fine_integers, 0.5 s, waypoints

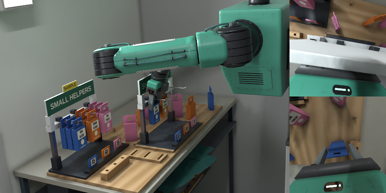R 669 -404 95, -2 15 -99, 99 12 0, 72. L 491 18 185, 25 1 -97, 0 -100 -1, 56. Base. Camera -272 1444 724, 47 -83 -29, -88 -47 -8
66850,-40391,9544,-20092,-22658,-1477,7249,49143,1806,18548,-31118,-6,-3901,5556,0,0,0

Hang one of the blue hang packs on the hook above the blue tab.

66890,-40413,9613,-20092,-22659,-1477,5449,49093,1833,18569,-31119,-6,-3900,7156,1,-4,-2
